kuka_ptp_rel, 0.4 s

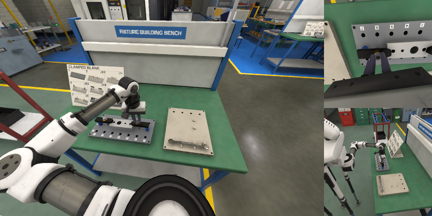R joints -88 92 81 119 -96 -97 138, 612 202 86, 0 0 -100, -18 98 0, 16. Torso joints 641. Base. Head 8 44. Camera 251 12 556, 71 10 -70, 14 -99 0

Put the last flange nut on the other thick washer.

PTP_REL {A1 0.05, A2 -0.12, A3 -0.45, A4 0.03, A5 0.00, A6 -0.46, A7 17.57}
GRIP(0.1)
SET_torso({t1 -1.4})
